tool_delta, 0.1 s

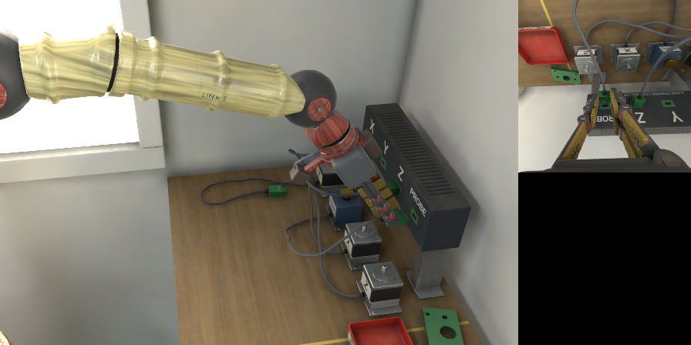R 225 640 733, 54 83 9, -17 1 99, 23. Camera 812, 1 61 79, 100 -1 0

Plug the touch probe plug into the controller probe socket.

R492500506500500500490
